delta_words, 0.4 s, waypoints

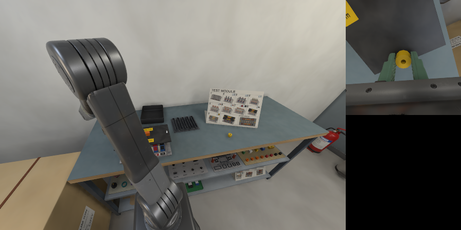R -329 530 465, 0 100 0, -18 0 -98, 26. Base. Head -11 38. Camera 684, 0 62 79, 100 0 0

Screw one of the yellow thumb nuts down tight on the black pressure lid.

R right 0 tipaway 0 open 15 B500500500 E503500
